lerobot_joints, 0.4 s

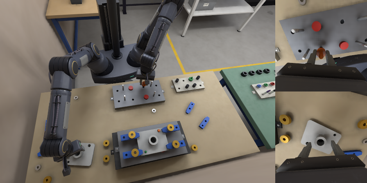R joints 6 51 -21 50 -3 74 -25, 611 -390 64, 0 0 -100, 14 -99 0, 68. L joints -25 19 4 123 -25 50 23, 327 94 76, -1 0 -100, -40 -92 0, 31. Torso joints 512. Base. Camera 769 -155 833, -45 21 -87, 34 94 6
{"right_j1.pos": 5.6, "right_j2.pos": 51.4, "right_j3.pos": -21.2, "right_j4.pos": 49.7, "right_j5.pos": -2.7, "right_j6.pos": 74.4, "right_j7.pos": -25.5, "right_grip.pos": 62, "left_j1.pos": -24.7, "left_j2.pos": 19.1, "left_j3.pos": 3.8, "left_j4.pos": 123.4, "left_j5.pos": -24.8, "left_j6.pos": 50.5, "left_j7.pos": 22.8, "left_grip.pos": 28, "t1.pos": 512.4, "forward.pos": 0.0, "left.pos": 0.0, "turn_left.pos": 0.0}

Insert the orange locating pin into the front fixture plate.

{"right_j1.pos": 5.6, "right_j2.pos": 51.4, "right_j3.pos": -21.2, "right_j4.pos": 49.7, "right_j5.pos": -2.7, "right_j6.pos": 74.4, "right_j7.pos": -25.5, "right_grip.pos": 62, "left_j1.pos": -24.4, "left_j2.pos": 20.5, "left_j3.pos": 3.2, "left_j4.pos": 124.3, "left_j5.pos": -25.8, "left_j6.pos": 47.9, "left_j7.pos": 23.4, "left_grip.pos": 0, "t1.pos": 512.5, "forward.pos": 0.1, "left.pos": -0.1, "turn_left.pos": 0.0}
